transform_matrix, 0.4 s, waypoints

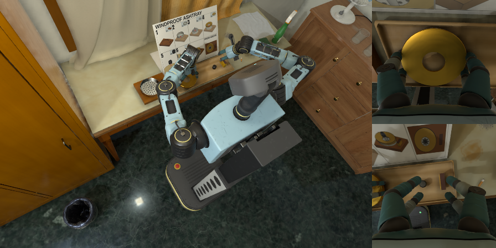R 481 -343 899, 46 -5 -89, -11 -99 0, 45, tips 19 -31 131, 19 31 131, -19 31 131, -19 -31 131. L 497 -93 800, 0 0 -100, 1 -100 0, 112, tips 19 66 131, 19 -67 130, -19 -67 131, -19 66 131. Base. Camera -107 453 1903, 28 -31 -91, -52 -85 13
right matrix: 0.880 -0.114 0.461 0.481 -0.101 -0.993 -0.054 -0.343 0.464 0.001 -0.886 0.899; gripper: 0.045; thumb: 0.019 -0.031 0.131; index: 0.019 0.031 0.131; middle: -0.019 0.031 0.131; ring: -0.019 -0.031 0.131
left matrix: 1.000 0.009 0.002 0.497 0.009 -1.000 0.003 -0.093 0.002 -0.003 -1.000 0.800; gripper: 0.112; thumb: 0.019 0.066 0.131; index: 0.019 -0.067 0.130; middle: -0.019 -0.067 0.131; ring: -0.019 0.066 0.131
base: 0.000 0.000 0.000

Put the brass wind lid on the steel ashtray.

right matrix: 0.891 -0.188 0.413 0.487 -0.170 -0.982 -0.079 -0.300 0.421 0.000 -0.907 0.864; gripper: 0.046
left matrix: 1.000 0.014 0.002 0.497 0.014 -1.000 0.004 -0.088 0.002 -0.004 -1.000 0.849; gripper: 0.103; thumb: 0.019 0.060 0.133; index: 0.019 -0.058 0.134; middle: -0.019 -0.057 0.134; ring: -0.019 0.057 0.134
base: 0.000 0.000 0.001
